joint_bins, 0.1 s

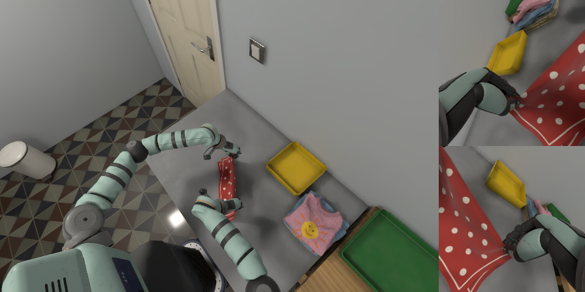R joints 89 20 -82 95 90 -122 158, 480 38 103, 1 0 -100, 92 -39 0, 0, tips 11 37 102, 19 43 104, 4 46 104. L joints 63 52 -50 75 98 -64 4, 625 218 104, 0 0 -100, -74 67 0, 0, tips 11 -38 102, 17 -46 105, 3 -45 104. Torso joints 242. Base. Camera 394 -127 983, 22 43 -88, 78 -61 -11

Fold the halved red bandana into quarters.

125 128 127 124 125 131 126 0 128 128 128 128 128 128 128 128 128 129 123 128 120 127 130 124 0 128 128 128 128 128 128 128 128 128 128 128 128 128
